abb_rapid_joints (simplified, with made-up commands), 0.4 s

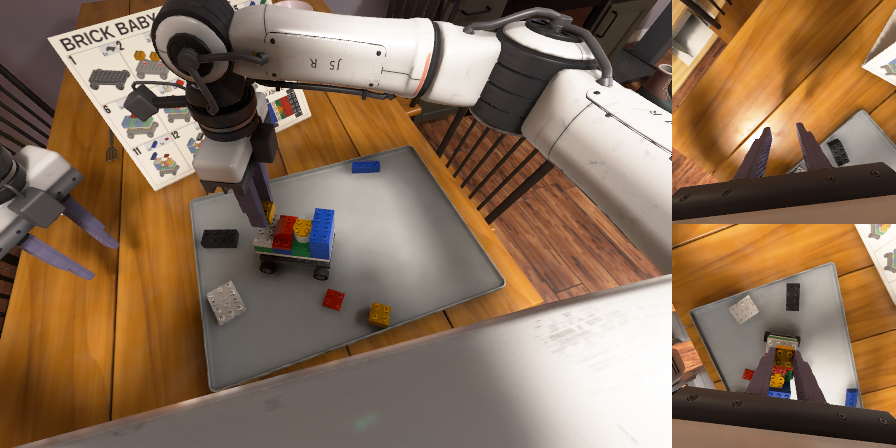R joints 83 7 -81 85 -98 98 9, 440 28 897, 0 -1 -100, 93 -36 0, 30. L joints 110 56 -121 108 -83 73 105, 437 290 867, 0 0 -100, 85 -53 0, 44. Torso joints 333. Base. Head -14 57. Camera 138 -16 1289, 53 -13 -84, -24 -97 0
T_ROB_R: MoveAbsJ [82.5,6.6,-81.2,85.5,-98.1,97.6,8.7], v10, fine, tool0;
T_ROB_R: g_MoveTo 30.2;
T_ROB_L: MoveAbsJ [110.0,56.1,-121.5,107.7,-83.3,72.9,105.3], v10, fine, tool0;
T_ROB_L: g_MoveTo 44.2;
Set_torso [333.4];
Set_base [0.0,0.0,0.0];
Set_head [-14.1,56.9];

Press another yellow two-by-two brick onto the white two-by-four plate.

T_ROB_R: MoveAbsJ [80.5,6.0,-82.8,85.1,-99.9,95.3,9.4], v60, fine, tool0;
T_ROB_R: g_MoveTo 0.0;
T_ROB_L: MoveAbsJ [110.0,56.7,-121.6,107.4,-83.7,73.0,104.6], v20, fine, tool0;
Set_base [-0.1,0.0,0.0];
